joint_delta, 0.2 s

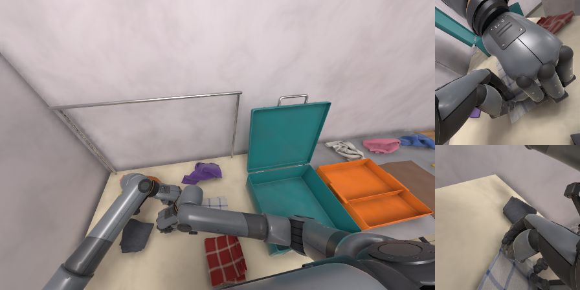R joints 22 18 -66 107 38 -61 -18, 340 140 20, 0 1 -100, -1 100 1, 0, tips 17 43 121, 24 57 124, 6 56 123, -13 53 121. L joints 5 32 -24 110 63 -78 -58, 436 128 23, 1 -2 -100, -1 100 -2, 1, tips 17 -39 122, 24 -57 123, 6 -58 124, -13 -57 121. Torso joints 725. Base. Head -10 45. Camera 130 -14 682, 70 -12 -71, -17 -98 0

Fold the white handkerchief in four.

Rt501506498i500495498m500499499r500500500 L500501501501501500500508t499506501i500496501m500498500r499497500 B500500500
